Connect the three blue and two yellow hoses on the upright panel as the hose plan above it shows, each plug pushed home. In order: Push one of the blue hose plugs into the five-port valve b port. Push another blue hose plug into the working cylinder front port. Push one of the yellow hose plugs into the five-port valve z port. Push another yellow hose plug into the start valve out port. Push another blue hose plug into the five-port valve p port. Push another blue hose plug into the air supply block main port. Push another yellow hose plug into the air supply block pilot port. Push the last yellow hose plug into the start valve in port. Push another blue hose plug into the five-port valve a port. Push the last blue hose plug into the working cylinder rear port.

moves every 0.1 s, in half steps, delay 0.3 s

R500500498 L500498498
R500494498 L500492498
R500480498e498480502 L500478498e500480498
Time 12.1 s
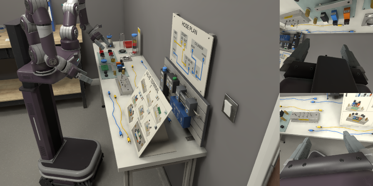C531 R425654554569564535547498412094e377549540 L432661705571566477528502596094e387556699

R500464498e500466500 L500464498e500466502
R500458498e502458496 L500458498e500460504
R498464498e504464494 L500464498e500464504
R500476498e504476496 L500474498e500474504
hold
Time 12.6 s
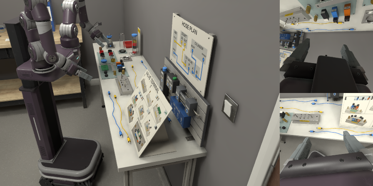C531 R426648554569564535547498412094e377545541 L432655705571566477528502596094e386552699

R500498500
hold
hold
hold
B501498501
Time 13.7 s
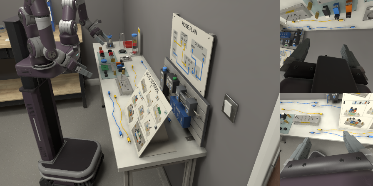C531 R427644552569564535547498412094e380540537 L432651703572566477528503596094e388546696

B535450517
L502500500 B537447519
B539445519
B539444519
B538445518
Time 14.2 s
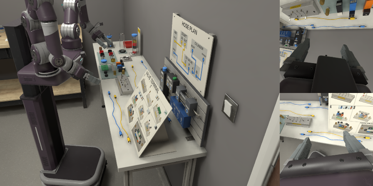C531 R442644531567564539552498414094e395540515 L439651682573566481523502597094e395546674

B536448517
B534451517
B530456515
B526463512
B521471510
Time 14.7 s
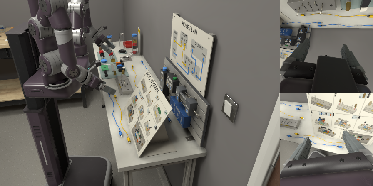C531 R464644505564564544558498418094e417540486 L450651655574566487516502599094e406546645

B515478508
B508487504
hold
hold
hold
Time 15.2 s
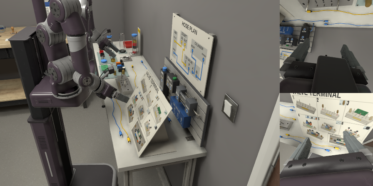C531 R479645489561564547561499421094e433540469 L459651639574567490511502599094e414546627

hold
hold
hold
hold
hold
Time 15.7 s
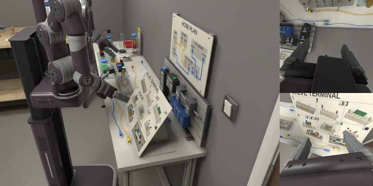C531 R478644489562564546561498421094e434540467 L458651639574566490511503599094e415546625

hold
E497509
E491527
E486541
E487540
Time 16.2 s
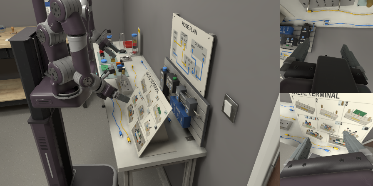C531 R479644489562564546561498421094e434540467 L459651638574566490511502599094e415546625

hold
hold
hold
hold
hold
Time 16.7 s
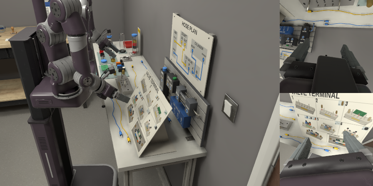C531 R479644489562564546561498421094e434540467 L459651638574566490511502599094e415546625

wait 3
L497504493503506505500
L491512484506516509500
L482520476511526516500
L470528474516538521500
L460534474521550528500
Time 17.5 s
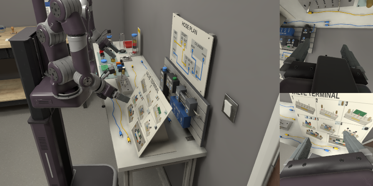C531 R479644489562564546561498421094e434540467 L458652638572568488515501599094e415546625

L449538480528560534500
L440538497536570537500
L432534516544580539500
L434526541550588538500
L446516563554590536500
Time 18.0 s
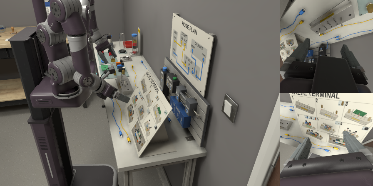C531 R479644489562564546561498421094e434540467 L447661632546586478556491582094e418545624

L466506583555590532500
L489498594554586526500
L517490597554582518500
L547482590553580510500
L573476578550582503500
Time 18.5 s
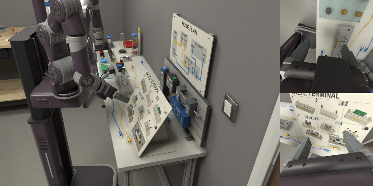C531 R479644489562564546561498421094e434540468 L434666648508600502599492509094e424544622

L599470561546582492500
L623464537540582483500
L633464508532578479500
L634466478525578476500
L627468450515576474500
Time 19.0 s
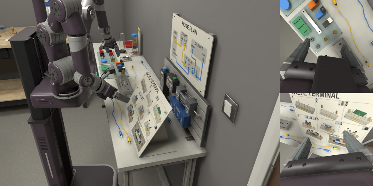C531 R479644489562564546561498421094e434540468 L452661668522590537578507437094e430545622

L609472428507572475500
L589476415500568478500
L570480409495562481500
L551482412492556486500
L535486419492548490500
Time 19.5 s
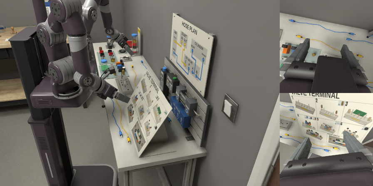C531 R479644489562564546561498421094e434540468 L485653658562576521522509403094e437546621

L523488431491538492500
L512490445491528494500
L505494462492520497500
L502496480496512497500
hold
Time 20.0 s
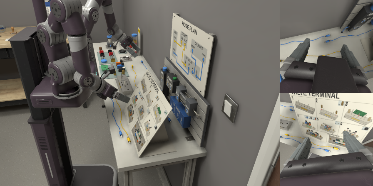C531 R479644489562564546561498421094e434540467 L495650637571570487480503402094e440546620

hold
L498498498
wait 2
R498500500498496500500
R494504499494490499500
R490510500488482500500
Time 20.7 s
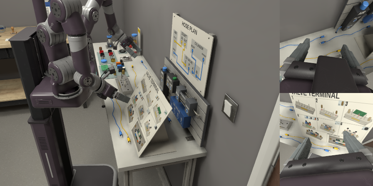C531 R479644489562564546561498421094e434540467 L496649634571568481473500404094e441546620

R484514499480472498500
R480516496474460497500
R477520492468450496500
R475526483462442495500
R475528471456434494500
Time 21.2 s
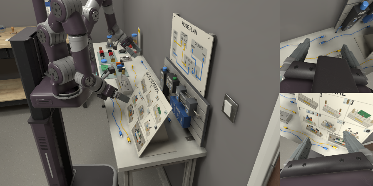C531 R477646489556568548571491431094e434540468 L496649634571568480473500404094e441547620

R475530457448424493500e511494498
R480530441445416490500e513494498
R489528425443412490500e513496498
R502524409439408489500e515496497
R521516396435406488500e521496496 Le500498498
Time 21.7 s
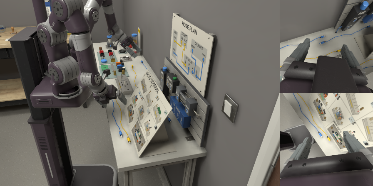C531 R470653484532584545595470488094e435539467 L496649634571568480473500404094e441546620

R541508386433404486500
R566496382432402483500
R592482385428398481500
R616466397425396478500
R638450415423392474500e529506495
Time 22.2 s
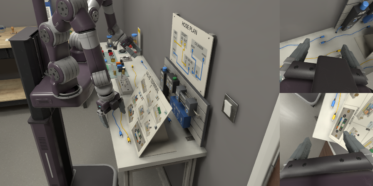C531 R473659460517598512560480577094e440539466 L496649634571568481473500404094e441546621

R655434441424390470500e528508493
R667420474425386466500e528508493
R667410510425386464500e527508495
R656406549428386460500e527510495
R637408584431384457500e531510496
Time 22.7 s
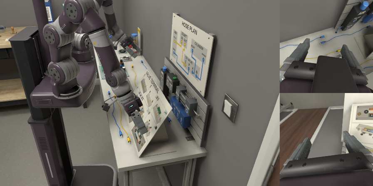C531 R506649435546585476470541586094e447540464 L496649634571568481473500404094e441546620

R609414614435382456500
R575428634439384456500
R537444643445386457500
R502460645451388458500
R469476637456390461500
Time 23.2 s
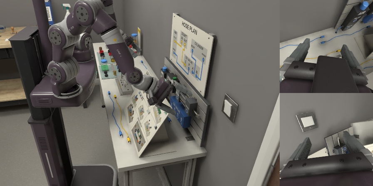C531 R546625450586550505451586486094e455542463 L496649634571568481473500404094e441546621

R441492619461392466500
R421506595467394471500
R408516571472400477500
R400522545475404481500
R398524522480410486500
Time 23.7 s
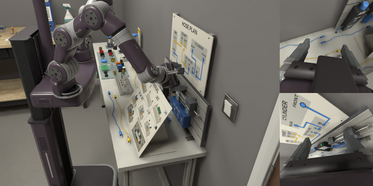C531 R545616487563539567529568433094e462546463 L496649634571568481473500404094e441546621

R402526500483418493500
R410524483482424497500
R420518471486432499500
R431514465487442502500
R440510461489450504500
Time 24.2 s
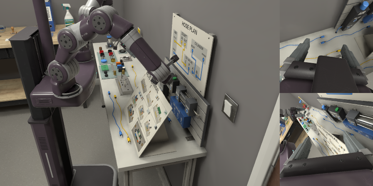C531 R520622498502552586584546471094e468550463 L496649634571568481473500404094e441546621

R450506460489456506500
R462504465491464506500
R471502472493472505500
R480500478495480503500
R486500485497488504500
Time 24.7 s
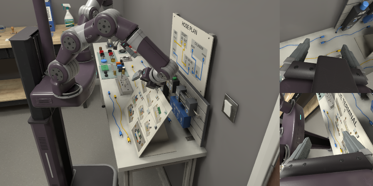C531 R503626490461561569589545511094e471552464 L496649634571568481473500404094e441546621

hold
R496498497
hold
hold
hold
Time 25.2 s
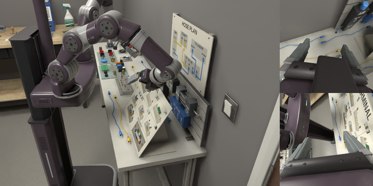C531 R499627485448562559584549523094e473554464 L496649634571568481473500404094e441546621

hold
hold
R496498497
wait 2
R515500509500500500496
R537500519500502500488 L499500496500502500491
R558502529 L503506484500510500500
R573504536500502500492 L506516469500518500483
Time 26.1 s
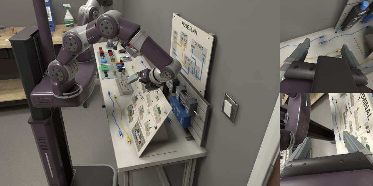C531 R499627485448562559584549523092e473554464 L496649634571568481473500404094e441546621

R580504541500504500500 L507524450498530500500
R580506541500506498496 L510530437498538500482
R560514539 L511532431500542500500
R540526538 L509534428500542500484
R518536536 L506532432500542500500
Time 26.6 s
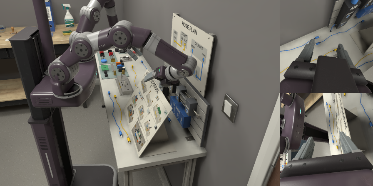C531 R517627494449562560584549521070e483564467 L498653625566568468457500410054e444549622

R504544531 L505530438500540500493
R497540526 L503524452500530500500
R496530520 L502514466500520500500
R496516509 L501506482500510500500
L499500494
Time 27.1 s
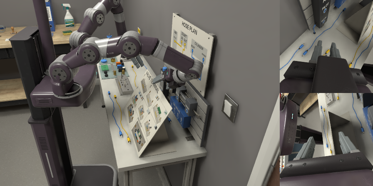C531 R525636504450562561585549521070e490575472 L500663608549568446426500433027e455557623

hold
hold
hold
hold
L498496498
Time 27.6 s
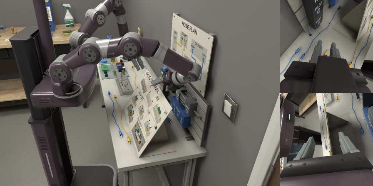C531 R524639506450562561585548520070e490576474 L501664605545568443422499437027e459559622

L496496497
hold
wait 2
R493510507500500500491
R485522516500500500481
R482528521
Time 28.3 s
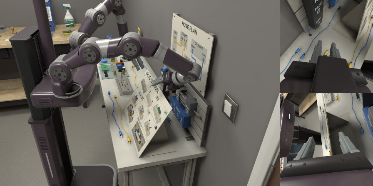C531 R525639506450562561585548520070e490576473 L500664605546568443422500437027e458559622

R484528521500500500491
R485526518
R485522516
R492510509
R496502501
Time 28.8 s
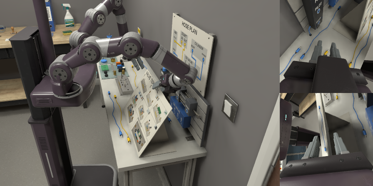C531 R521646511450562561585549520042e490577476 L500664605546568443422499437027e458559622

hold
hold
R498498498500500500460
R498498498500500500460
R498498498500500500466
hold
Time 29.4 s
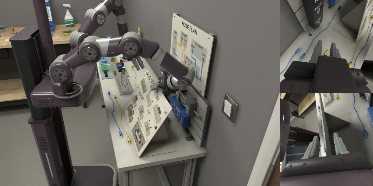C531 R520648513450562561585549520042e490577477 L501664605546568443422499437027e458559622

hold
hold
R492478499
R487456496
R481444482500502500500
R476448467500506500500
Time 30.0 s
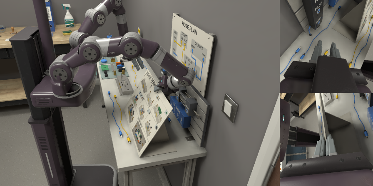C531 R520648512450562561585549520007e490577477 L501664605546568443422499437027e458559622

R470462442500514500500
R464478418500522502500
R460486407500524502500
R458490405500524502500
R460492405500524502500
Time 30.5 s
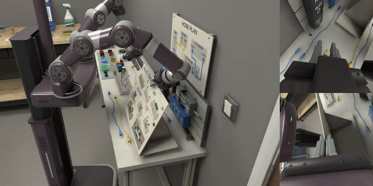C531 R515637504457562565587547513007e483565473 L500664605546568443422499437027e458559622

R460492405500524502500
R460492405500524502500
R460492405500524502500 L499500496
R459492405500524502500 L506506477500502498500
R457494403500524502500 L515512454503502496500
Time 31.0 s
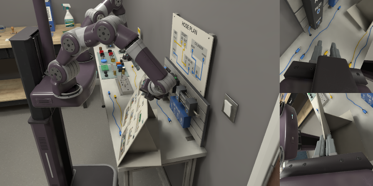C531 R505635478473562574587548491007e472557457 L501664605546568443422499437027e458559622

R459496403500526502500 L523520429503504494500
R458496405500526502500 L528526412503504494500
R458496405500526500500 L530530404503504494500
R456496407502528500500 L530528404503504494500
R456496409502530502500 L526526405503504492500
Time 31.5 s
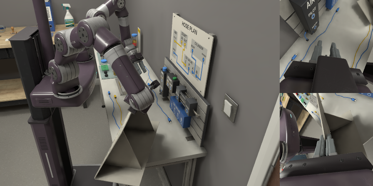C531 R495634453492562578582548470007e460554443 L505668593546568443421503439027e464561618

R456496407500530502500 L524526403503504492500
R456496407500530500500 L524528401505506493500
R454498406500530500500 L526528403505506493500
R454498406500530502500 L531528406503504494500
R454498406500530502500 L539528408503504494500
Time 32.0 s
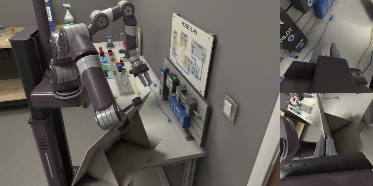C531 R484633427513562577571548449007e448556430 L512676567547568443418509443027e478567601

R456498409500530500500 L546526415503504492500
R456498409500530500500 L553526420503504492497
R455498410500530500500 L560526426503504492497
R457498415498528500500 L562524430503504492500
R464498430498522500500 L551520446
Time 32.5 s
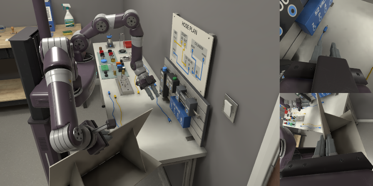C531 R473633401534562571554549432007e436562418 L523684542548567444416516447027e487575578

R474498453500516500500 L535512466501502496500
R486498479 L517504485
R492496497500504500500
hold
hold
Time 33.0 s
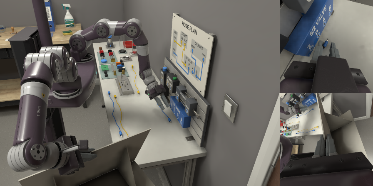C531 R464634382548562562539548422007e426571409 L536690527549567444415520451024e490584564

hold
hold
R499496504502500500500
hold
L499498504
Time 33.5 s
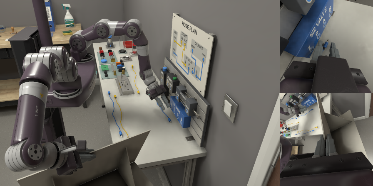C531 R464634382548562562539548421007e426571409 L536690527549567444415520451024e490585563

hold
hold
hold
L503516494
L510536488
L513546484
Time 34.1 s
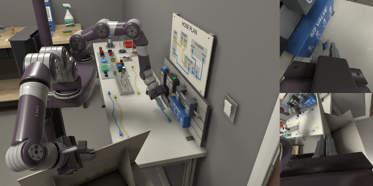C531 R464633382548562562539549422007e426571409 L537690527549566444415520451024e490585563

L515546486
L512540490
L507530495500498498500
L502516500
L500504502
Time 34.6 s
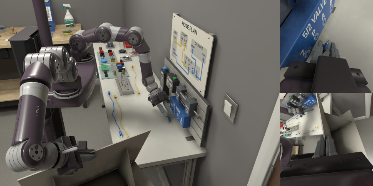C531 R464634382548562562538549422007e426571409 L540700524549567443415520451024e492594561

hold
hold
L502506502
L504514503
L503514505
L501510504500498500500
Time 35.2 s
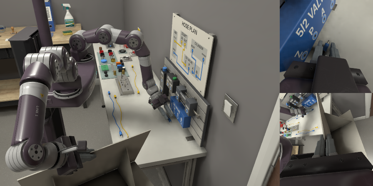C531 R464633382548562562539549422007e426571409 L541704523550566444416521450024e492599560

hold
hold
hold
L498502502502500500476
hold
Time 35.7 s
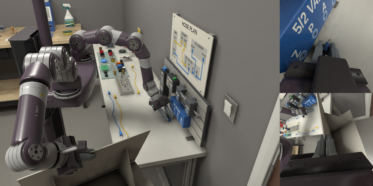C531 R464633382548562562539549422007e426571409 L542706524550566444416521449023e492602560

L500502502500500500500
hold
hold
hold
hold
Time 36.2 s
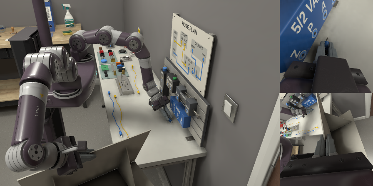C531 R464633382548562562539549422007e426571409 L542707524550567445416521450013e492602560

hold
hold
hold
L490482500
L476460496
